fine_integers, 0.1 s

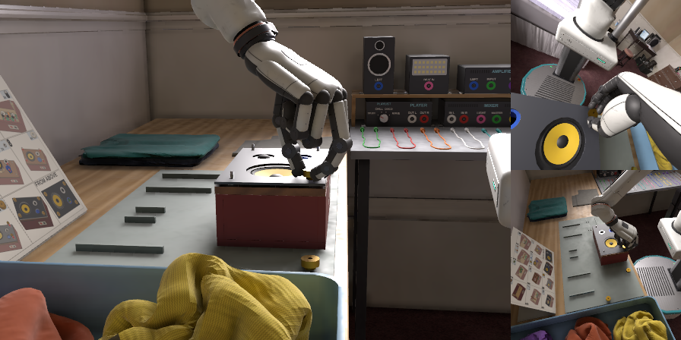R 453 93 136, 0 0 -100, -97 23 0, 15, tips 21 49 176, 34 86 177, 8 85 177, -14 61 79, -31 59 72. Base. Camera 257 999 347, 29 -93 -23, -96 -29 -2
45261,9347,13585,-19425,24671,34,1533,2118,4886,17557,3420,8596,17706,807,8501,17677,-1415,6064,7939,-3118,5929,7211,0,0,0

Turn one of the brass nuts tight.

45215,9374,13708,-20491,23809,39,1669,2104,4822,17541,3411,8667,17697,807,8592,17667,-1424,6039,7961,-3030,5863,7293,-3,6,1
